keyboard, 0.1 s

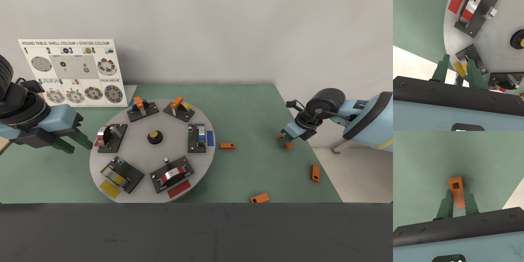R 370 467 285, 0 100 0, 90 -1 43, 21. L -313 306 170, 0 100 1, 97 0 26, 36. Base. Head 0 54. Camera 1314, 0 81 59, 100 0 0

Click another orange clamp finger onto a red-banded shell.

R> a16 r10 s5 x21
